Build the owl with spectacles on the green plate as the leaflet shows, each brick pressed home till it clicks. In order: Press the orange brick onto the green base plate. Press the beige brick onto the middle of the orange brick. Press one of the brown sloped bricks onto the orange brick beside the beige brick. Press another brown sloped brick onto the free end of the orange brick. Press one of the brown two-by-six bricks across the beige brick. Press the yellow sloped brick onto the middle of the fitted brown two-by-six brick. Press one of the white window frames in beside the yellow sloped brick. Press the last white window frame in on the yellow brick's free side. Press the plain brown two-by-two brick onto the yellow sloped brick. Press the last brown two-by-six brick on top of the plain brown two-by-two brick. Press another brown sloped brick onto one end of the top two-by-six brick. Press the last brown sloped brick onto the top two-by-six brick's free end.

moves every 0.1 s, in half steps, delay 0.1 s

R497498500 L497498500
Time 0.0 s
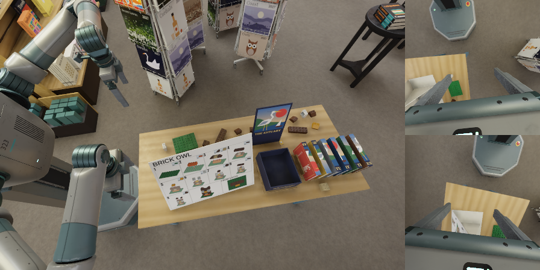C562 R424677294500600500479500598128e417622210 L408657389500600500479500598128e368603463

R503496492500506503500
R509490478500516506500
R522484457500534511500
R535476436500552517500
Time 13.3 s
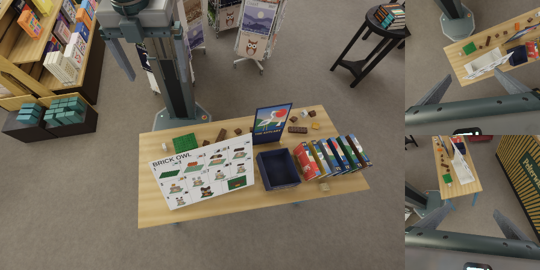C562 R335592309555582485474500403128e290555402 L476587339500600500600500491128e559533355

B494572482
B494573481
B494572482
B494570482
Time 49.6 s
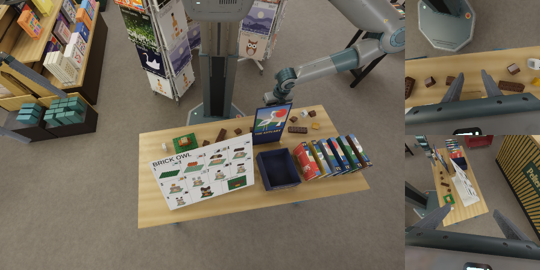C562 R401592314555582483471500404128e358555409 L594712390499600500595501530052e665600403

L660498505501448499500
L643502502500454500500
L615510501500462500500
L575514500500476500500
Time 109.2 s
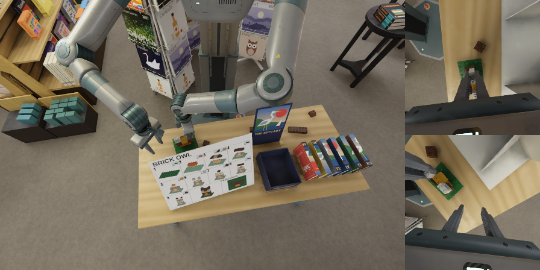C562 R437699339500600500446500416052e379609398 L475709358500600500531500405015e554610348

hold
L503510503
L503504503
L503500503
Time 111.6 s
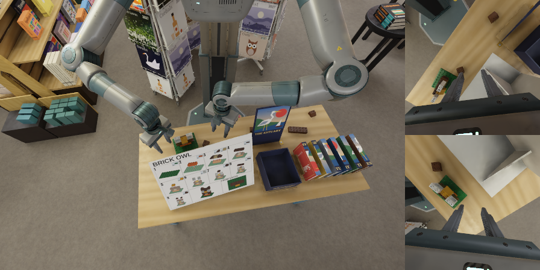C562 R454695340500600500441500419052e387612391 L520689352499600498590500456052e604602348

R654500527500490500500 L663488479497430500500
R653514533500486500500 L663492482499432499500
R643534543500482500500 L663496485501436499500
R630556552500478500500 L663498488501436499500
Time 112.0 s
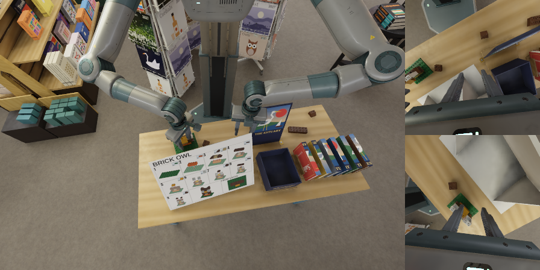C562 R481698345500600500449500414052e403618383 L550688348499600497600501498052e629599358

R612574562500474500500 L663502494501438499500
R589582561500474500500 L661504501503440500500
R561578549500478500500 L661510512503440500500
R535560533 L659514522504440502500
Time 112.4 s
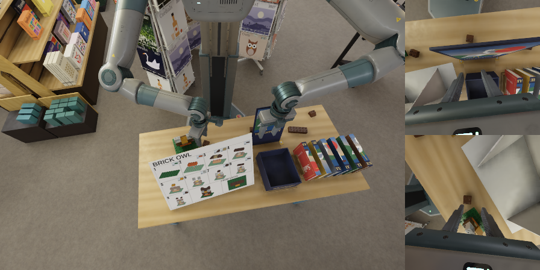C562 R495711354499600500461500408052e416627382 L577689348500600499595501533052e650593374

R515536516499492499500 L656518533506436500500
L650524544506432503500
L644530558504424502500
L634538571501416501500
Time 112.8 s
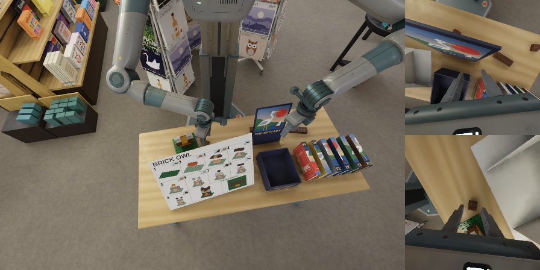C562 R497714355500600500463500407052e418629383 L602694355498600501575500567052e665587392

L621544578500408500500
L604556580499406499500
L589572578499406496500e524490554
L569580567499420496500e509506530
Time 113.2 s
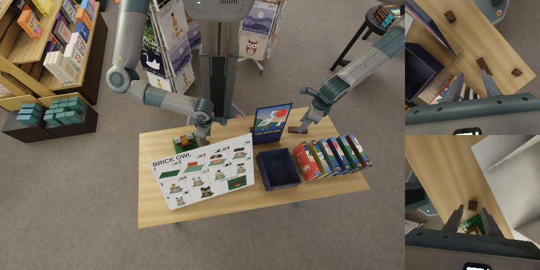C562 R497714355500600500463500407052e418629383 L619704368499600500531500595052e672582406

L546580548499442496500
L525564529500466497500
L510540516
L503516509
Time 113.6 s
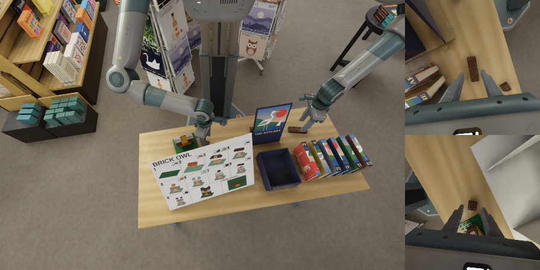C562 R497714355500600500463500407052e418629383 L624714372500600500511500599052e672586407

hold
hold
hold
hold
hold
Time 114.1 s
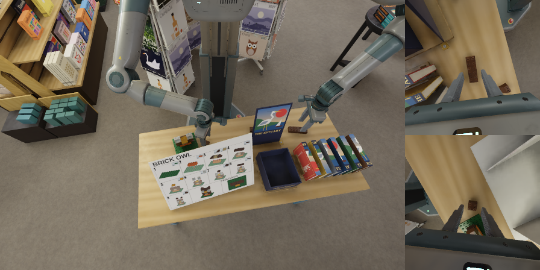C562 R497714355500600500463500407052e418629383 L624714373500600500511500599052e672586407

R497498503 L496498501
R494498503 L493498501
hold
R496500501
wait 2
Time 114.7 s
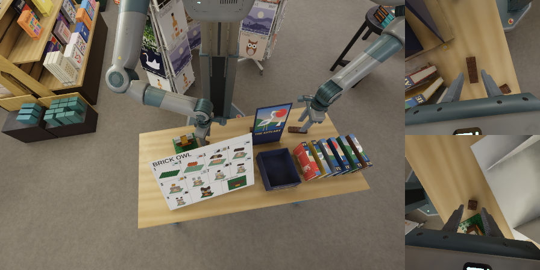C562 R496714355500600500463500407052e418629383 L623714372500600500511500599052e671586407

hold
R500512503
R500526503
R500544503
R499554501
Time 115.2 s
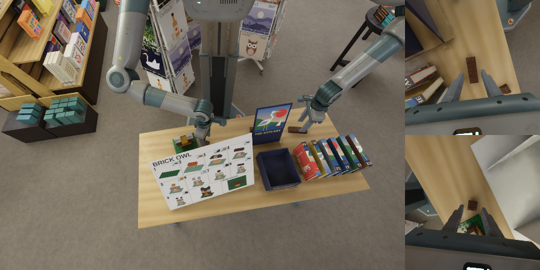C562 R496718355500600500463500407052e419630384 L623714373500600500511500599052e671586407

R497554503
R497548503
R499530501
hold
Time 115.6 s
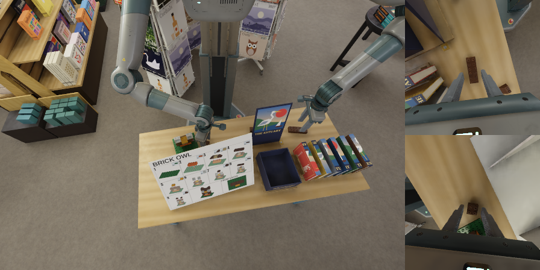C562 R496725355500600500463500407052e421633386 L623714372500600500511500599052e671586407

hold
hold
hold
R497498503500500500460
R497498503500500500460
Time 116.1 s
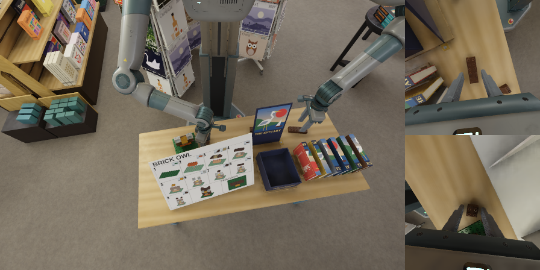C562 R496727355500600500463500407052e421634386 L623714372500600500511500599052e671586407

R499498501500500500460
hold
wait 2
R500490503
R498474504
